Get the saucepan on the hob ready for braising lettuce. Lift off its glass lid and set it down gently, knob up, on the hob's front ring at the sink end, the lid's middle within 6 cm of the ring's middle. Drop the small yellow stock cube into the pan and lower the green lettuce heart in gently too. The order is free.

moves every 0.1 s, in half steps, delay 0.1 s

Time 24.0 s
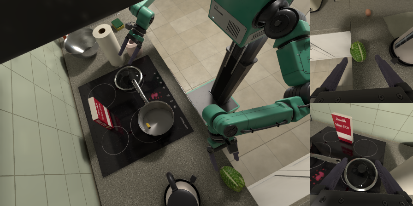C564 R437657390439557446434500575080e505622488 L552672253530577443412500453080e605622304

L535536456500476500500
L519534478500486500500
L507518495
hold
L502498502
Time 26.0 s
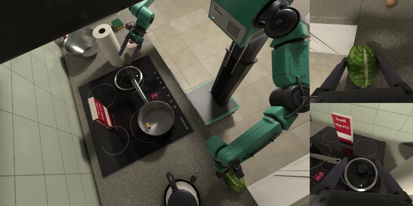C564 R437657390439557446434500575080e505622488 L561698241539577449420500440080e598629306

L500498502
L500498504500500502495
hold
L502498502498500500495
hold
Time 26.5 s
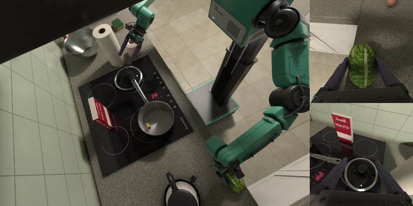C564 R437657390439557446434500575080e505622488 L561698241538577449420500439066e598629306

L502498502500500500495
hold
L502498500500500500495
hold
L502498502500500500495
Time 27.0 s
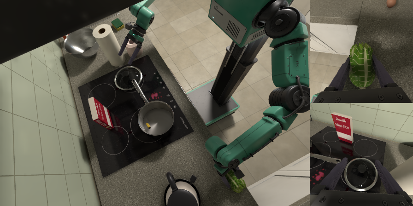C564 R437657390439557446434500575080e505622488 L561698240539577449420500439057e597629306

hold
L502498502500500500496
hold
hold
L502496502
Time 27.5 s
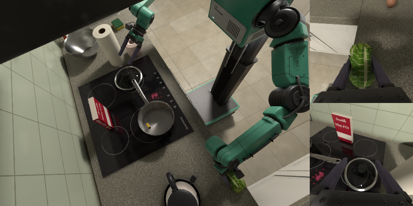C564 R437657390439557446434500575080e505622488 L561698241539577449420500439049e597629306

L502486502
L502474504
L497456508
L495442511
L492444513
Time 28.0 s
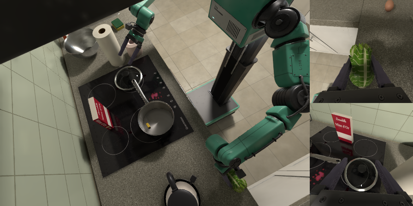C564 R437657390439557446434500575080e505622488 L560689242539577449420500440049e600626305

L494456513500500500500
L499474508
L500490504
hold
L502500502
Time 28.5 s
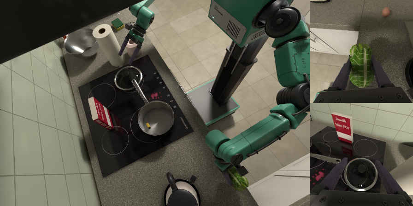C564 R437657390439557446434500575080e505622488 L559684243539577449420500440049e601624305

hold
hold
hold
L503498504
hold
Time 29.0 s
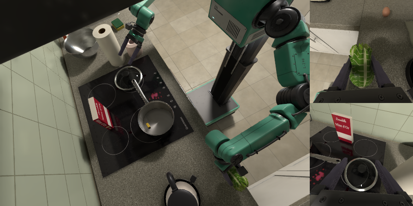C564 R437657390439557446434500575080e505622488 L559684243539577449420500440049e601624305

hold
hold
hold
hold
hold
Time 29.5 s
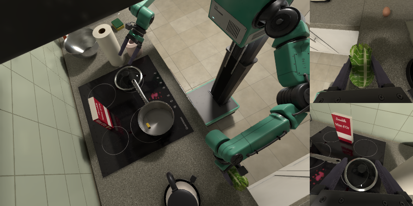C564 R437657390439557446434500575080e505622488 L559684243539577449420500440049e601624305

hold
hold
hold
hold
hold
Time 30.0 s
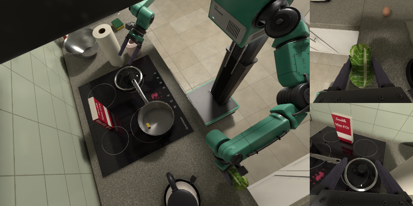C564 R437657390439557446434500575080e505622488 L559684243539577449420500440049e601624305

hold
hold
hold
hold
hold
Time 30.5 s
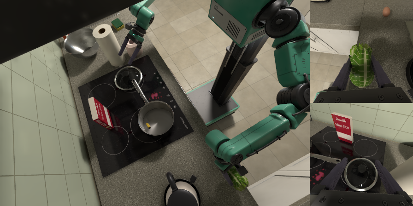C564 R437657390439557446434500575080e505622488 L559684243539577449420500440049e601624305

L488490515502504500500
L473482527502508500500
L450472544506516501500
L437464557508522499500
L428462564510528499500e476492497
